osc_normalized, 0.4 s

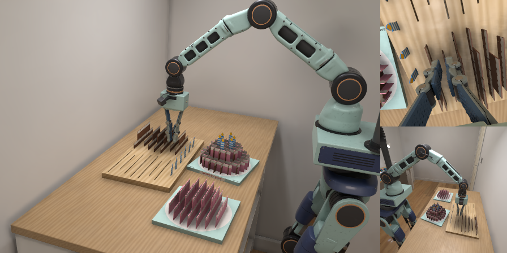R 617 5 81, 1 -1 -100, 100 -3 1, 10. Base. Camera 212 1281 669, 24 -90 -37, -96 -28 6

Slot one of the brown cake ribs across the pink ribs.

[-0.001, 0.001, -0.150, 0.000, 0.000, 0.000, 0.86, 0.000, 0.000, 0.000]
